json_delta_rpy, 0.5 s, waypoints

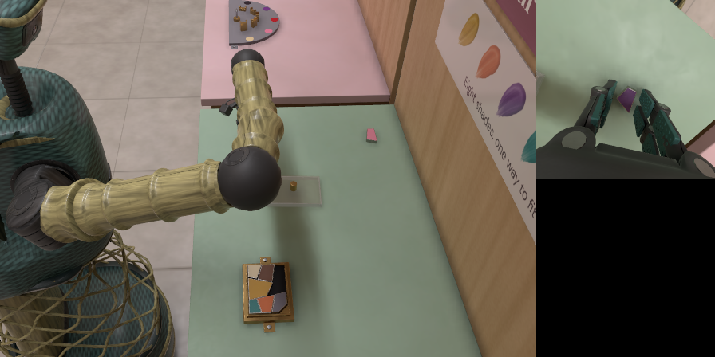R 589 22 35, 0 -1 -100, -6 100 -1, 40. Base. Camera 332 -1133 1052, 19 68 -71, 97 -25 1

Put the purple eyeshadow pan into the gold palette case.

{"arm": {"position": {"x": -0.6, "y": -0.3, "z": -10.1}, "rotation": {"roll": 0.1, "pitch": 0.0, "yaw": 0.0}}}
